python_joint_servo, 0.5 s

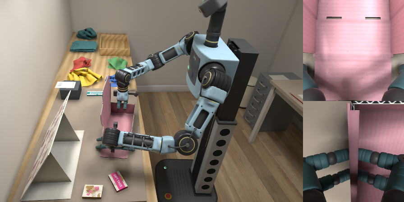R joints 47 19 -62 86 49 -96 -33, 467 -65 842, 0 1 -100, 5 100 1, 2, tips 19 -9 107, 19 9 107, -19 9 107, -19 -9 107. L joints 21 29 -14 78 68 -91 5, 482 216 826, -3 -59 -81, -100 5 0, 112, tips 19 89 117, 19 -89 117, -19 -88 118, -19 88 118. Torso joints 734. Base. Camera 403 1037 1669, -8 -82 -57, -100 4 8
right.servo_j([0.817, 0.337, -1.079, 1.506, 0.863, -1.669, -0.568])
right.gripper.move(0.002)
right.move_thumb(0.019, -0.009, 0.107)
right.move_index(0.019, 0.009, 0.107)
right.move_middle(-0.019, 0.009, 0.107)
right.move_ring(-0.019, -0.009, 0.107)
left.servo_j([0.373, 0.509, -0.247, 1.363, 1.191, -1.591, 0.082])
left.gripper.move(0.112)
left.move_thumb(0.019, 0.089, 0.117)
left.move_index(0.019, -0.089, 0.117)
left.move_middle(-0.019, -0.088, 0.118)
left.move_ring(-0.019, 0.088, 0.118)
torso.move(0.734)
base.move(0.000, 0.000, 0.000)

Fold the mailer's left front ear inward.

right.servo_j([0.817, 0.326, -1.085, 1.473, 0.861, -1.655, -0.582])
right.gripper.move(0.000)
right.move_thumb(0.019, 0.002, 0.098)
right.move_index(0.019, -0.009, 0.090)
right.move_middle(-0.019, -0.008, 0.092)
right.move_ring(-0.019, 0.008, 0.091)
left.servo_j([0.384, 0.516, -0.231, 1.348, 1.216, -1.610, 0.071])
left.gripper.move(0.065)
left.move_thumb(0.019, 0.048, 0.134)
left.move_index(0.019, -0.032, 0.135)
left.move_middle(-0.019, -0.031, 0.135)
left.move_ring(-0.019, 0.029, 0.135)
